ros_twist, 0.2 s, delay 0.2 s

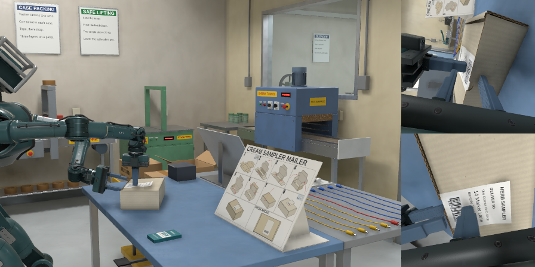R 573 -127 888, -5 1 -100, 96 -26 -5, 0. L 523 -110 882, 94 -27 -22, -21 6 -98, 40. Base. Camera 386 -1956 1327, 25 96 -13, 97 -25 -1

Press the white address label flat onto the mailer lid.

right_twist: {linear: {x: 0.000, y: 0.000, z: 0.000}, angular: {x: 0.00, y: 0.00, z: 0.00}}
right_gripper: {position: 0.000}
left_twist: {linear: {x: 0.000, y: 0.000, z: 0.000}, angular: {x: 0.00, y: 0.00, z: 0.00}}
left_gripper: {position: 0.040}
cmd_vel: {linear: {x: 0.000, y: 0.000}, angular: {z: 0.00}}
